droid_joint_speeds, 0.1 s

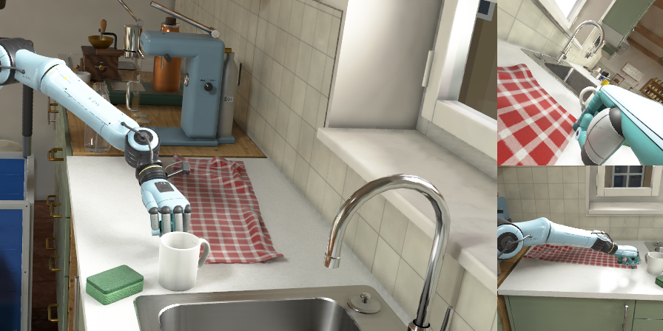R joints -46 25 17 69 -64 30 80, 941 586 15, 36 8 -93, 91 21 37, 0, tips 25 52 96, 20 57 148, 7 52 88, -12 48 79, -26 46 71. Camera 2249 284 711, -89 30 -34, 28 95 11

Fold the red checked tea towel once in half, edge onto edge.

[-0.02, 0.04, -0.03, -0.03, 0.06, 0.08, -0.02, 1.00, 0.000, 0.000, 0.000, 0.000, 0.000, 0.000, 0.000, 0.000, 0.000, 0.000, 0.000, 0.000, 0.000, 0.000, 0.000]
